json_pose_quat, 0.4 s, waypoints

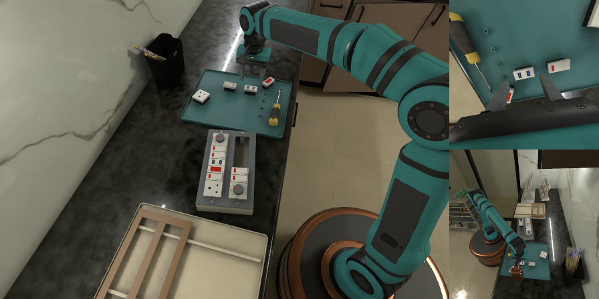R 473 -597 81, 0 0 -100, 98 -21 0, 62. Base. Camera 513 157 692, 6 -57 -82, -100 -6 -3
{"arm": {"position": [0.473, -0.597, 0.081], "rotation": [0.000, -0.778, -0.628, 0.000], "gripper": 0.062}, "base": [0.000, 0.000, 0.000]}

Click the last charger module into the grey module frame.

{"arm": {"position": [0.473, -0.597, 0.038]}}
